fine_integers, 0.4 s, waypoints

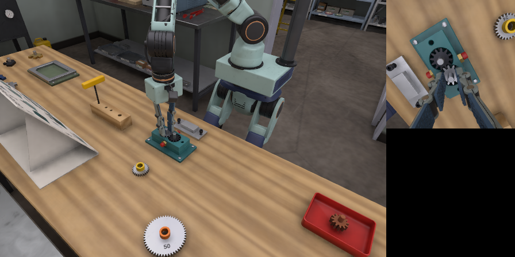R 502 -21 71, 0 1 -100, 97 -24 0, 21. Base. Camera 964 439 596, -62 -47 -63, -62 78 3
50237,-2120,7086,-24675,-19397,-82,2136,0,0,0

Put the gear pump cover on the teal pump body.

50262,-2128,7344,-24672,-19396,-75,3031,-12,9,0
